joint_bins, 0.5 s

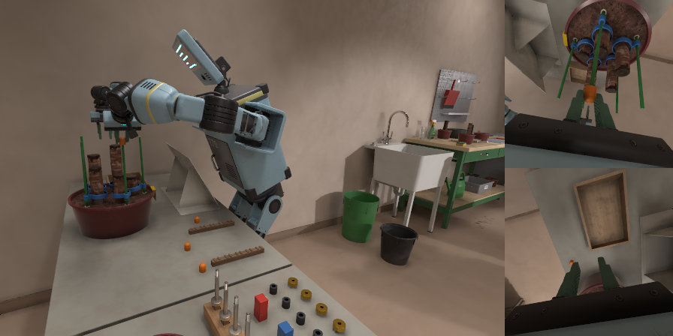R joints 138 50 -113 82 -73 90 -61, 552 -364 1071, 0 0 -100, -100 1 0, 34. L joints 127 45 -94 95 -48 61 -46, 516 99 1132, 0 -71 -71, 100 -1 0, 21. Torso joints 444. Base. Camera 607 1177 1301, -49 -83 -25, -87 50 4

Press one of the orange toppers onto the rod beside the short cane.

128 127 128 127 128 128 128 78 123 129 127 130 125 124 126 0 128 128 128 128
